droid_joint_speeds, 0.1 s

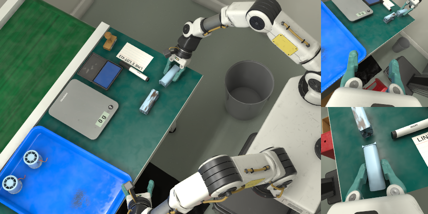R joints 9 60 14 82 49 45 58, 552 -35 16, 10 69 -72, 99 -14 0, 28. L joints 55 36 -1 102 -125 -71 -140, 401 410 135, 52 -60 -61, -77 -63 -4, 72. Torso joints 568. Camera 76 642 1642, 25 -31 -92, -85 -53 -5

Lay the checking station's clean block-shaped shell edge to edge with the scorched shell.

[-0.04, -0.39, 0.03, 0.28, 0.01, 0.00, 0.14, 0.75, 0.02, -0.02, 0.00, 0.03, 0.00, -0.01, -0.02, 0.00, 0.000]
